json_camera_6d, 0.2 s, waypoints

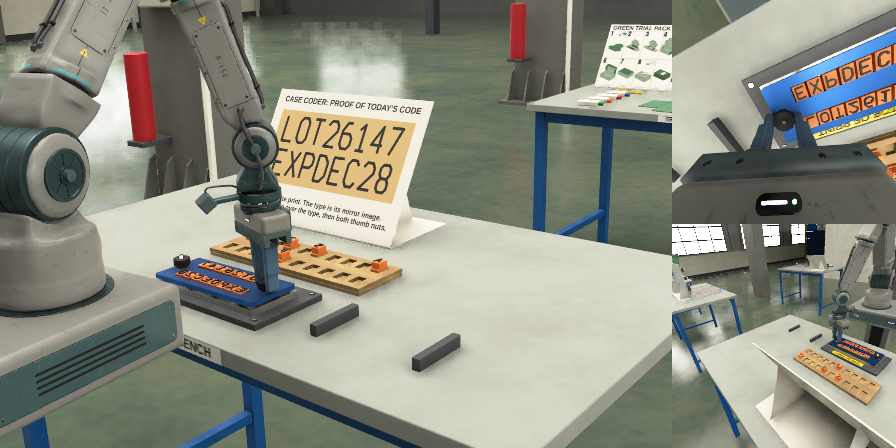R -111 90 1360, 6 95 29, -51 -23 83, 29. Base. Camera 535, -5 -95 -29
{"arm": {"position": [-0.111, 0.090, 1.360], "rotation": [-0.861, 0.196, -0.469, -0.505, -0.227, 0.832], "gripper": 0.029}, "base": [0.000, 0.000, 0.000]}

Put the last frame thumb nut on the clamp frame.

{"arm": {"position": [-0.110, 0.091, 1.359], "rotation": [-0.998, 0.066, -0.013, -0.031, -0.288, 0.957], "gripper": 0.000}, "base": [0.000, 0.000, 0.000]}
